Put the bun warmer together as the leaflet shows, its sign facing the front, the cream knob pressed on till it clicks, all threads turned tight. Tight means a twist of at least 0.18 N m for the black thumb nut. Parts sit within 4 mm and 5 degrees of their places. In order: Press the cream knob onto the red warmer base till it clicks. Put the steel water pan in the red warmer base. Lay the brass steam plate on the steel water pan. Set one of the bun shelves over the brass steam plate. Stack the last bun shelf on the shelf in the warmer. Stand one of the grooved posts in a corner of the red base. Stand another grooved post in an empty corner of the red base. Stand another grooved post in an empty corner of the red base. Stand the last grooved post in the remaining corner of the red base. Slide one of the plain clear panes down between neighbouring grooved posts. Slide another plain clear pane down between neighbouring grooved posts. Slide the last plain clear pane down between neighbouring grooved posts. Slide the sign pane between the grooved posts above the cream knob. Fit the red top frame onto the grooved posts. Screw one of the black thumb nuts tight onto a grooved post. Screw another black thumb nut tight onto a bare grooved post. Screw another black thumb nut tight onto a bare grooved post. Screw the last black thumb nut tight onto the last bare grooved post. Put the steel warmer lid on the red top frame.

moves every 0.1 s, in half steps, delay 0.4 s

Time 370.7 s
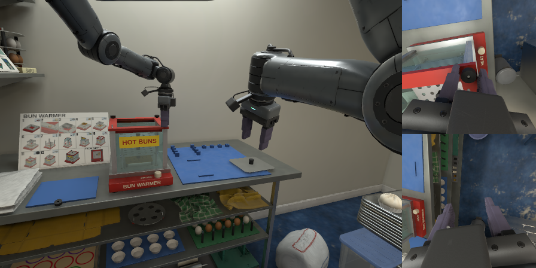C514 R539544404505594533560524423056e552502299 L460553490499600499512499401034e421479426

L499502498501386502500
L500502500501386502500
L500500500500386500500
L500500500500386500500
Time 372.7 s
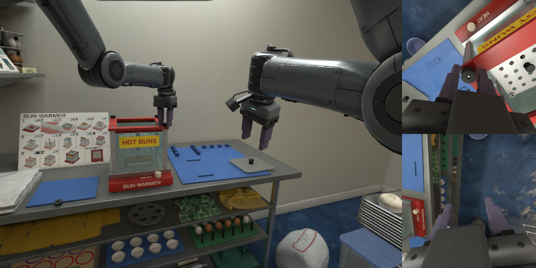C514 R539544404505594533559524423056e552502299 L460553490500600499410500543034e431497405

L500500500500500500493
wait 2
L500502500500548500504
L500502500500598500500
L499502498499612498500
L499502498499612498500
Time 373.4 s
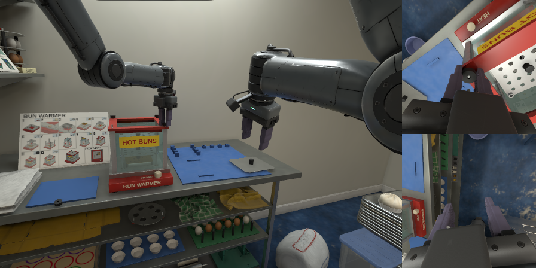C514 R539544404505594533560524423056e552502299 L460553490499600500410500543025e431497405

L500502500500614500500
L500502500498614501500
L500502500498614501500
L499502498498614501500
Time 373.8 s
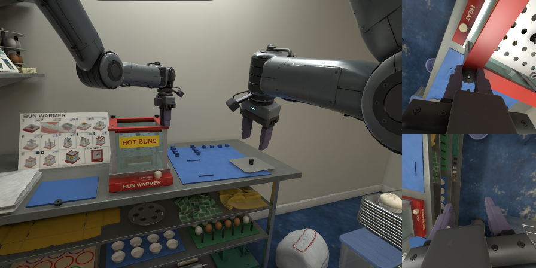C514 R539544404505594533560524423056e552502299 L460553490500600500448500585025e430498405

L499502498497612499500
L500502500498612501500
L500502500498614501500
L500502500498614501500
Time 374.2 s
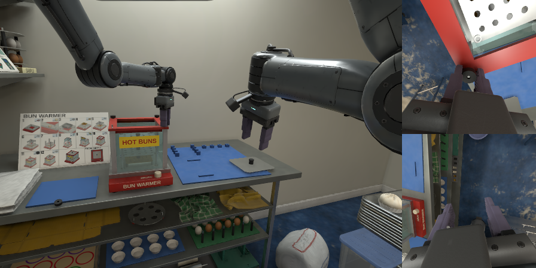C514 R539544404505594533560524423056e552502299 L460553490499600500532500595025e429497406

L499502498498612501500
L499502498498612501500
L500502500498614501500
L500502500498614501500
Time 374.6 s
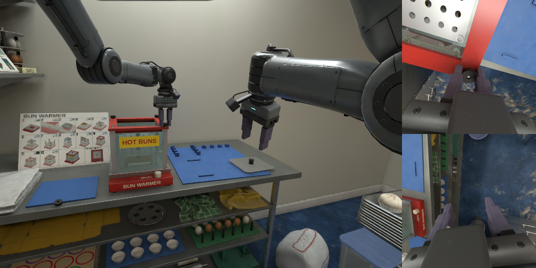C514 R539544404505594533560524423056e552502299 L460553490500600500593500536025e428495410

L500502500500612500500
L500502500500612500500
L500502500500614500500
L499502498500614500500
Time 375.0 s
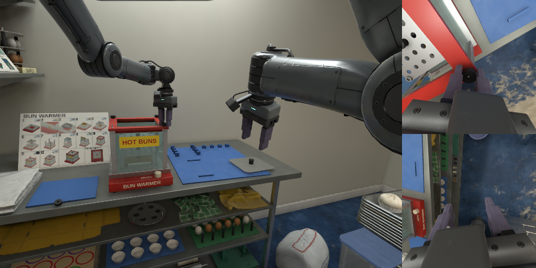C514 R539544404505594533560524423056e552502299 L460553490500600500588500452025e426489416

L499502498500614500500
L500502500500612500500
L500502500500612500500
L500502500500614500500
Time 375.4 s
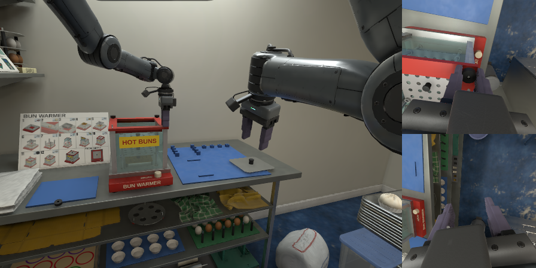C514 R539544404505594533560524423056e552502299 L460553490500600500520500402025e422482423

L500502500500614500500
L500502500500614500500
L502500499500614500500
L500500500500614500500
